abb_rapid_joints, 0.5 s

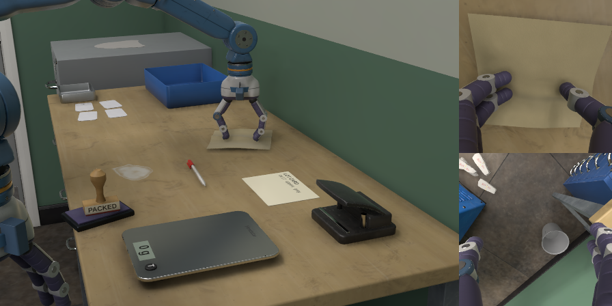R joints 121 0 67 0 -53 -90, 660 -225 91, 0 0 -100, 0 100 0, 126, tips 0 -75 146, 12 74 147, -12 74 147. L joints 109 53 43 -16 -60 -21, 496 682 19, 0 0 -100, -93 -36 0, 58, tips 0 38 145, 12 -37 146, -12 -37 147. Torso joints 748. Camera 1105 -581 460, -43 84 -33, 89 45 -3
T_ROB_R: MoveAbsJ [120.9,0.0,66.7,0.0,-53.3,-90.0], vmax, fine, tool0;
T_ROB_R: g_MoveTo 126.1;
T_ROB_R: Set_thumb [0.0,-74.9,145.6];
T_ROB_R: Set_index [11.5,73.6,146.7];
T_ROB_R: Set_middle [-11.5,73.6,146.7];
T_ROB_L: MoveAbsJ [108.9,52.5,42.6,-16.2,-59.6,-21.4], vmax, fine, tool0;
T_ROB_L: g_MoveTo 57.9;
T_ROB_L: Set_thumb [0.0,38.3,145.1];
T_ROB_L: Set_index [11.5,-36.8,146.3];
T_ROB_L: Set_middle [-11.5,-36.6,146.6];
Set_torso [748.3];

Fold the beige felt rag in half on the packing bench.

T_ROB_R: MoveAbsJ [120.8,0.0,66.6,0.0,-53.3,-90.0], vmax, fine, tool0;
T_ROB_L: MoveAbsJ [108.6,52.6,42.9,-16.0,-58.8,-21.7], vmax, fine, tool0;
T_ROB_L: g_MoveTo 58.2;
T_ROB_L: Set_thumb [0.0,38.6,145.1];
T_ROB_L: Set_index [11.5,-36.6,146.4];
T_ROB_L: Set_middle [-11.5,-36.9,146.7];
